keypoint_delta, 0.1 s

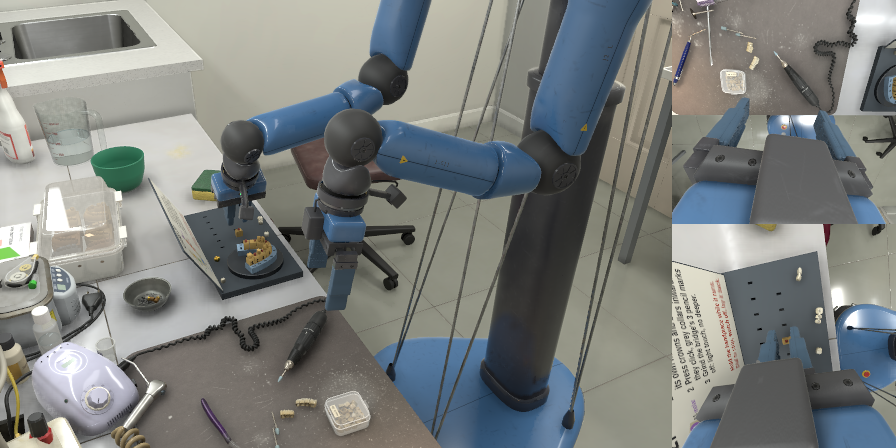R -206 655 1078, -18 90 39, 90 0 43, 19. L -17 552 725, -17 98 -5, -27 0 96, 94. Base. Camera 716, 0 53 85, 100 1 0

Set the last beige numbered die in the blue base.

R500508500 L500500500500500500500500500 B500500500
